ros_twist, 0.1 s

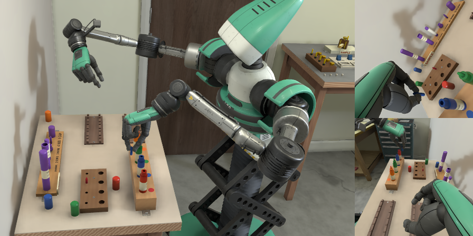R 530 -270 186, -48 31 -82, 53 85 0, 21, tips 15 22 124, 15 72 126, 7 43 74, -10 40 66, -22 39 60. L 567 126 163, 27 24 -93, -84 53 -11, 0, tips 15 -38 124, 16 -54 125, 6 -45 64, -10 -42 57, -22 -41 51. Base. Camera 956 1001 843, -45 -73 -51, -88 47 9

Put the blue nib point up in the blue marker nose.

right_twist: {linear: {x: 0.000, y: 0.000, z: 0.000}, angular: {x: 0.00, y: 0.00, z: 0.00}}
right_gripper: {position: 0.021}
right_thumb: {thumb_x: 0.000, thumb_y: 0.000, thumb_z: 0.000}
right_index: {index_x: 0.000, index_y: 0.000, index_z: 0.000}
right_middle: {middle_x: 0.000, middle_y: 0.000, middle_z: 0.000}
right_ring: {ring_x: 0.000, ring_y: 0.000, ring_z: 0.000}
right_little: {little_x: 0.000, little_y: 0.000, little_z: 0.000}
left_twist: {linear: {x: -0.077, y: -0.009, z: -0.030}, angular: {x: 0.00, y: 0.00, z: 0.00}}
left_gripper: {position: 0.000}
left_thumb: {thumb_x: 0.000, thumb_y: 0.000, thumb_z: 0.000}
left_index: {index_x: 0.000, index_y: 0.000, index_z: 0.000}
left_middle: {middle_x: 0.000, middle_y: 0.000, middle_z: 0.000}
left_ring: {ring_x: 0.000, ring_y: 0.000, ring_z: 0.000}
left_little: {little_x: 0.000, little_y: 0.000, little_z: 0.000}
cmd_vel: {linear: {x: 0.000, y: 0.000}, angular: {z: 0.00}}
